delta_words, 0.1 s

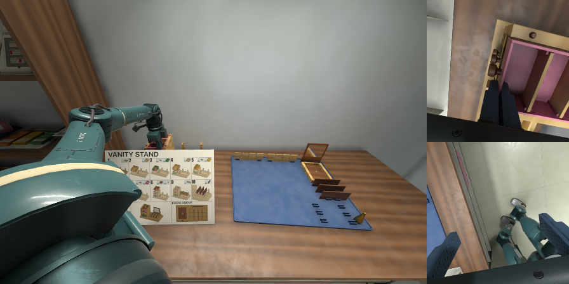R 432 205 -7, 0 100 -1, 0 -1 -100, 110. L -271 473 635, 0 100 0, 0 0 100, 2. Base. Head 40 34. Camera 625, 0 56 83, 100 0 0

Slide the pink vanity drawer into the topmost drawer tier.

R right 0 L down 5 away 1 tipaway 0 close 2
